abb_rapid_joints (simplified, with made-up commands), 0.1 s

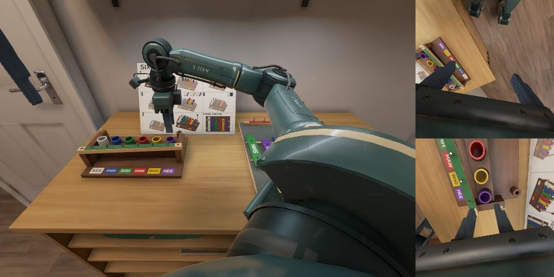R joints 90 58 -75 96 -88 104 -6, 472 -313 149, 0 0 -100, 70 -71 0, 36. L joints 144 11 -102 83 -38 97 -111, 353 -2 369, 0 0 -100, 0 100 0, 110. Torso joints 342. Base. Head -48 38. Camera 87 -64 442, 52 -59 -62, -75 -67 0
T_ROB_R: MoveAbsJ [89.8,57.6,-75.2,96.4,-88.5,104.2,-5.7], v10, fine, tool0;
T_ROB_R: g_MoveTo 36.3;
T_ROB_L: MoveAbsJ [143.6,11.2,-102.0,82.6,-38.1,97.5,-110.8], v10, fine, tool0;
T_ROB_L: g_MoveTo 110.0;
Set_torso [341.7];
Set_base [0.0,0.0,0.0];
Set_head [-48.3,38.4];

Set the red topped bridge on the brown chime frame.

T_ROB_R: MoveAbsJ [89.1,65.8,-74.1,98.8,-87.6,105.2,-11.0], v400, fine, tool0;
Set_base [0.0,0.1,0.0];
Set_head [-48.2,38.3];
